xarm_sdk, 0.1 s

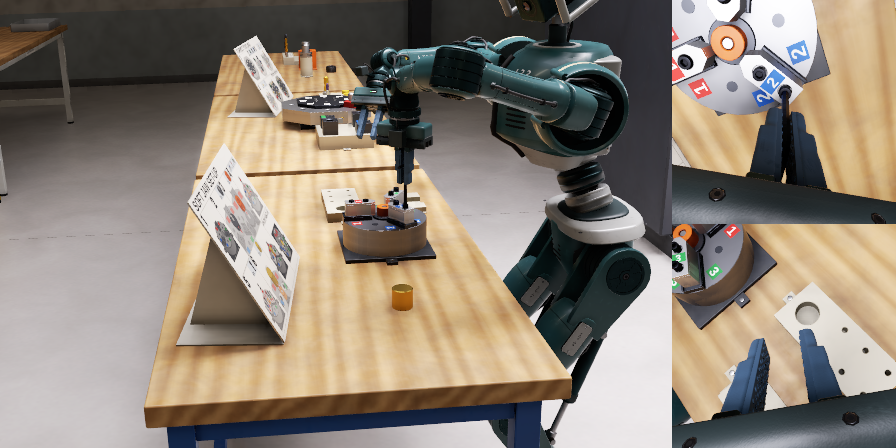R 402 -302 199, 31 55 -77, 86 -50 -1, 26. L 366 46 178, 0 0 -100, -82 57 0, 6. Base. Camera 672 1836 692, -8 -94 -32, -100 9 -2
right.set_servo_cartesian([401.8, -302.0, 199.2, -179.3, -39.3, 59.2])
right.set_gripper_position(201)
left.set_servo_cartesian([365.7, 45.8, 178.4, 179.9, 0.0, -125.1])
left.set_gripper_position(43)
base.move(0.0, 0.0, 0.0)

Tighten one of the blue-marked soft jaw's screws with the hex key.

right.set_servo_cartesian([402.0, -302.1, 199.0, -179.3, -39.3, 59.2])
left.set_servo_cartesian([366.6, 42.9, 178.4, 180.3, 0.0, -154.6])
left.set_gripper_position(0)
base.move(-0.1, 0.1, 0.0)
